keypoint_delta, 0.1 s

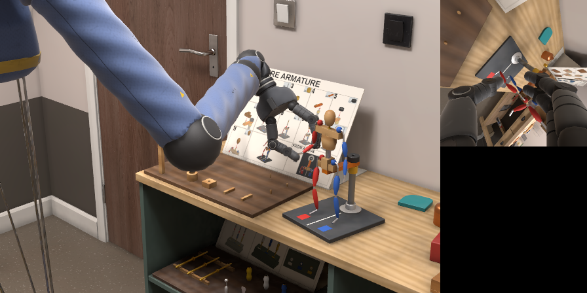R 211 658 1728, 52 75 -40, 81 -59 -7, 40, tips 0 -32 177, 15 30 178, -15 30 178. Base. Camera 825, 0 35 94, 100 1 0

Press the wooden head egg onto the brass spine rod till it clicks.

R466478513515500510516488508t500500500i500500500m500500500 B500500500
